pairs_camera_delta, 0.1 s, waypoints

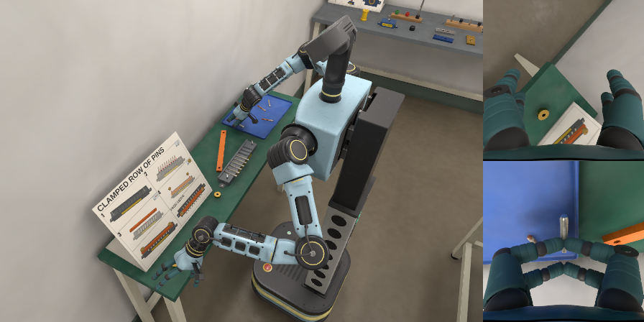R -32 -195 1729, -37 42 83, -61 57 -56, 0, tips 19 -6 109, 19 8 110, -19 6 108, -19 -6 108. L -206 377 1096, -46 79 39, -78 -16 -60, 112, tips 19 66 131, 19 -66 131, -19 -66 131, -19 66 131. Base. Camera 1134, 1 -70 -72

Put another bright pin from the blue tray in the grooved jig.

R: position x=+5 y=+3 z=-22 rotation rx=-0.1 ry=+8.8 rz=+9.0 thumb thumb_x=+0 thumb_y=+5 thumb_z=-3 index index_x=+0 index_y=-7 index_z=-5 middle middle_x=+0 middle_y=-4 middle_z=-4 ring ring_x=+0 ring_y=+5 ring_z=-3 | L: position x=+0 y=+0 z=+0 rotation rx=+0.1 ry=+0.0 rz=+0.0 index index_x=+0 index_y=+0 index_z=+0 middle middle_x=+0 middle_y=+0 middle_z=+0 ring ring_x=+0 ring_y=+0 ring_z=+0 | base forward=+0 left=+0 turn_left=+0.0
